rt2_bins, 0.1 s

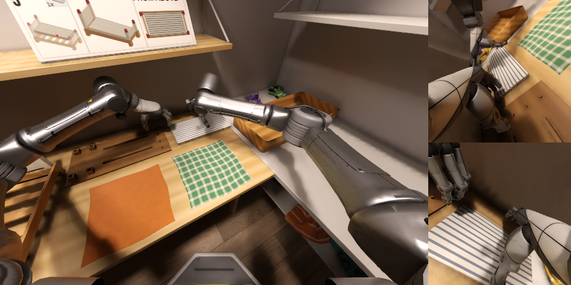R 733 79 841, -3 -2 -100, 89 44 -3, 104, tips 6 -39 115, 25 142 112, 6 143 112, -11 143 108. L 660 263 858, 15 8 -98, -49 87 0, 79, tips 11 -3 134, 25 -99 135, 7 -98 135, -11 -99 131. Base. Head 0 45. Camera 137 2 1277, 70 0 -71, 0 -100 0

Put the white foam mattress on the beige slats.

0 128 128 124 128 128 128 0 128 128 128 128 128 128 128 128 128 128 128 128 128 128 128 128 128 128 61 128 128 128 128 128 128 128 128 128 128 128 128 128 128 128 128 128
